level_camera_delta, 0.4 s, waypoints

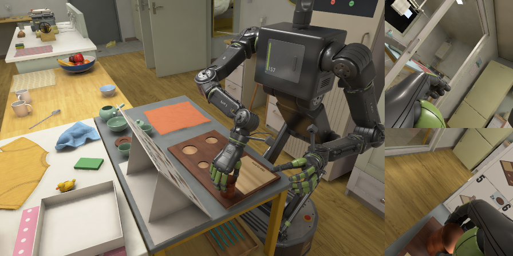R 102 620 644, 2 100 0, -70 1 -71, 43, tips 15 16 124, 21 74 125, 4 75 125, -13 69 121, -28 70 109. L 244 509 559, -96 4 -27, -24 37 90, 80, tips 15 1 125, 21 -94 126, 4 -94 125, -12 -95 122, -28 -96 107. Base. Camera 1444, -2 52 85, 100 3 0

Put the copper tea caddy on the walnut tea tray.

R499498500500500500505t500496500i500503500m500503500r500503500l500503500 L500500500500500500501t500500500i500500500m500500500r500499500l499499500 B500500500
